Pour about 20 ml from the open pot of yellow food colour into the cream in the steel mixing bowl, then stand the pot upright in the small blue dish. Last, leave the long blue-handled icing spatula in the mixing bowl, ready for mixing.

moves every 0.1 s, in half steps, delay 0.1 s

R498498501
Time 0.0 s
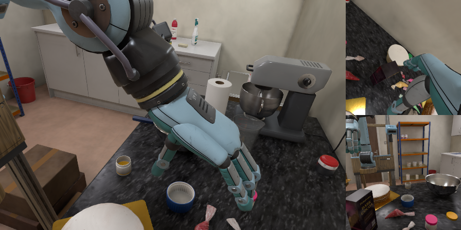C531 R514558306500600500598500480096t515488623i521606624m504606625r487607622l472604602e396479325

hold
Ri501500500r500489501l500498501
Ri502500500m501500500r500458494l502476507
Rm502500500r502437467l506446496
Rm502500500r503449447l507439468
Ri501500500r502476456l505461455
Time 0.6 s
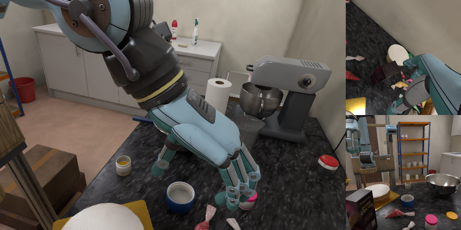C531 R514558306500600500598500480096t515488623i523605624m505606625r488563614l474577609e396479325

Rr501496479l501489465
Rl500501483
Ri500498501r500501495
R496502507t500504501i500493501m500496500l501500497
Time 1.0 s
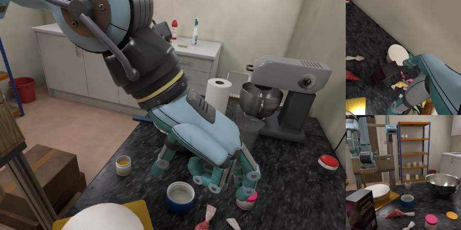C531 R514558306500600500598500480096t515488623i524605624m506606625r490539570l478539562e396479325

R490508515500496500500t500507501i500490501m500493500
R480520537500492500500t500510501i500489500m500490500
R469534557500486500500t500510501i500490500m500489500
R459548581500482500500t500510500i500496500m500489500
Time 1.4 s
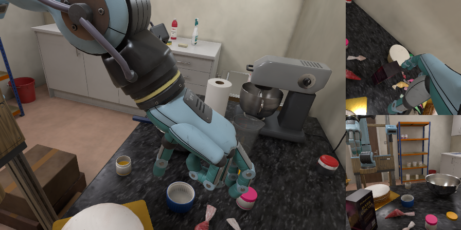C531 R513560308500600500598500481088t515495624i524595626m506599625r490540566l479539560e395479325

R449558596500478500500t500505500i500495500m500495500
R444562606500476500500t500504500m500495500
R442566609500476500500t500501500i500501500m501500500
R442566609500476500500t500512500i500496500m500494499r500500499l500500499
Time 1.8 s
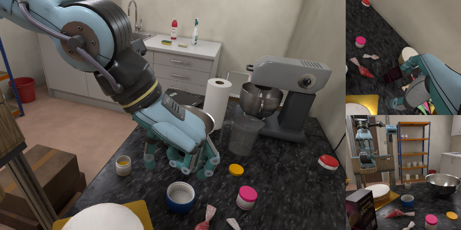C531 R506569323500600500600500493070t515503624i523588625m506590625r490540566l479539560e391479328

R443566611500474500500t500501500i500499500m500498500r500499500
R443566611500474500500t500501500i500499500r500500501
R442566609500474500500i500501500r500500501
R442566609500474500500
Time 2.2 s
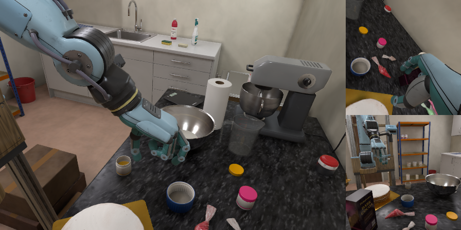C531 R497580341500600500600500507064t515508625i523586626m506587625r490540566l479539559e388479330

R442566609502476499500
R451558596502478499500
R463544571502484501500
R475530551501488502500
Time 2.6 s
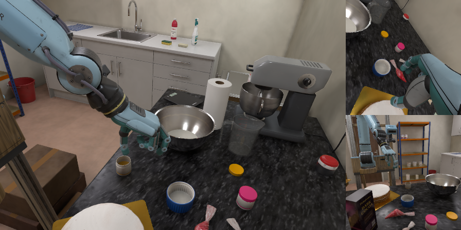C531 R487592360500600500597500523065t515507625i524587626m506587625r490540566l479539559e390479332

R482522539500492500500
R483520534500492500500
R482522532500494500500
R482522532500494500500e522502496
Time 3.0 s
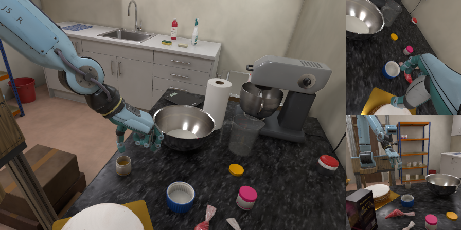C531 R483596367500600500596500528065t515507625i523587626m506587625r490540566l479539559e393479332

R483522534500494500500
R483524534500492500500
R480532539502490499500
R480532539502490499500
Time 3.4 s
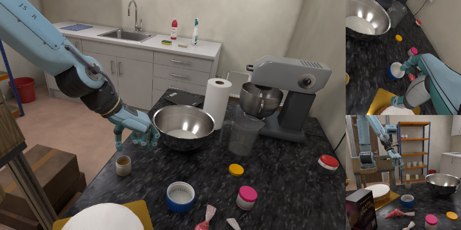C531 R481599371499600499595501531065t515507625i523587626m506587625r490540566l479539559e397479331

R482526537501492498500
R482526537501492498500
R475540549499488498500e569512480
R464562569500482500500
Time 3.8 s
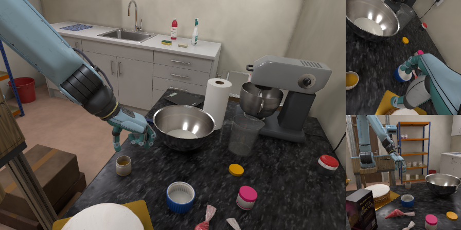C531 R478604377500600500593500536065t515507625i523587626m506587625r490540566l479539559e401480330

R458580583500480500500
R455590588502478499500
R459588579502480499500
R465582565502482499500
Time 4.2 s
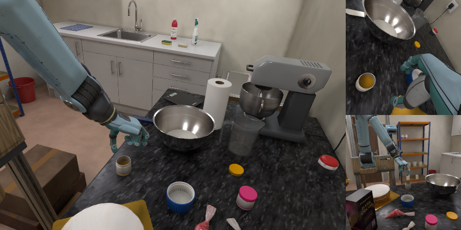C531 R472617391500600499589500546065t515507625i523587626m506587625r490540566l479539559e430489326

R474564545
R482544530500492500500
R490524515
hold
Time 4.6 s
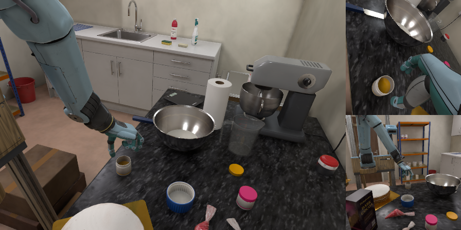C531 R468627398500600500585500552065t515507625i523587626m506587625r490540566l479539559e444497327

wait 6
R498498499
hold
hold
hold
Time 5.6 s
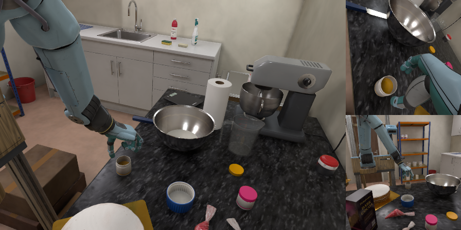C531 R467629399500600500585500553065t515507625i523587626m506587625r490540566l479539559e446499328

R497504503
R495514506
R492530509
R491546511502498499500
R493554510e565558516
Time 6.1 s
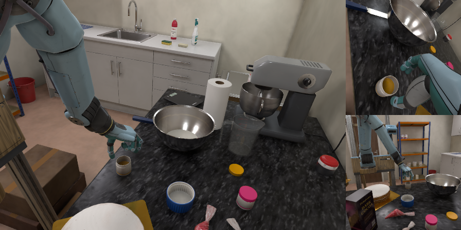C531 R467631399500600500585500553065t515507625i523587626m506587625r490540566l479539559e449501329

R494554508
R497542503500500500500
R496528501
R498514501
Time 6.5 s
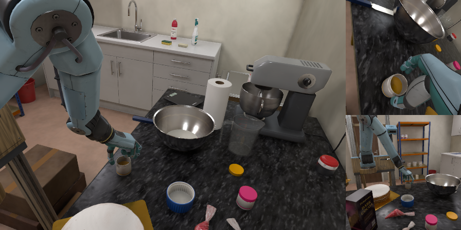C531 R466640401500600500584500554065t515507625i523587626m506587625r490540566l479539559e460511331

R498506501
hold
hold
hold
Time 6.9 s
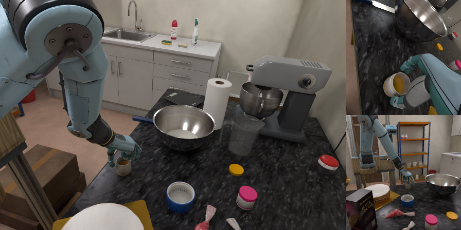C531 R466642401500600500584500554065t515507625i523587626m506587625r490540566l479539559e461512332

Rt500501500i500499500m500498500
Rt500504500i500496500m500495500
hold
Rt500504500i500496500m500495500
Rt500504500i500495500m500495500
Rt500504500i500495500m500495500
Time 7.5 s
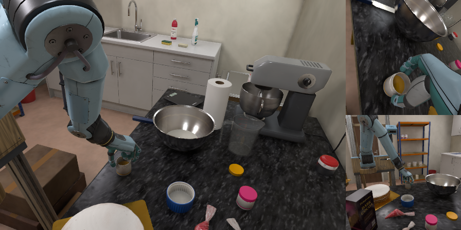C531 R466642401500600500584500554057t515511625i523583626m506582625r490540566l479539559e461512332

Rt500504500i500495500m500495500
Rt500504500i500495500m500495500
Rt500499500i500495500m501500500
Ri500498500m500501500
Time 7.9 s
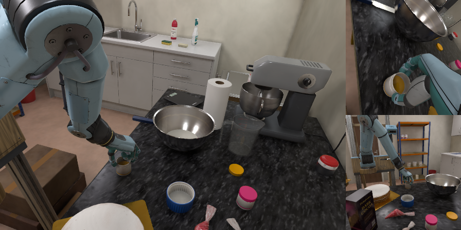C531 R466642401500600500584500554048t515514625i524576626m506577626r490540566l479539559e461512332

Rt500507499i500498499m500497499r500500499
Rt501515498i500495499m499493498r500500497l500500498
Rt501520497i499493499m500491498l501500497
Rt501518497i499492499m500491498r500500497
